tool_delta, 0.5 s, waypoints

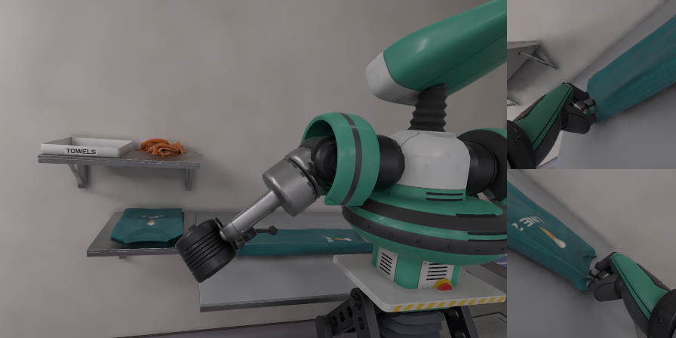R 591 496 1108, -8 95 32, -21 -33 92, 0, tips 15 48 121, 20 59 126, 3 57 125, -13 52 122, -28 54 109. L -17 496 979, -7 94 33, 21 34 -92, 0, tips 18 -45 121, 24 -60 126, 3 -58 125, -13 -52 122, -28 -55 109. Base. Camera 1354, 2 19 98, 100 -9 0

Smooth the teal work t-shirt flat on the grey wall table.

R499482501500500500500t505522488i500481492m501491495r500500500l500500500 L500518501500500500500t501478488i496519492m501509496r500500500l500500500 B500500500
